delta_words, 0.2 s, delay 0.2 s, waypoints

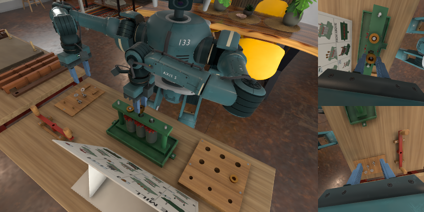R -303 450 596, 0 100 0, -52 0 -85, 51. L -47 463 443, -1 100 0, 55 0 83, 29. Base. Camera 1475, 3 72 70, 100 -5 0

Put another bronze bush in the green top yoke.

R right 0 tipaway 0 L down 5 tipright 1 close 29 B500500500
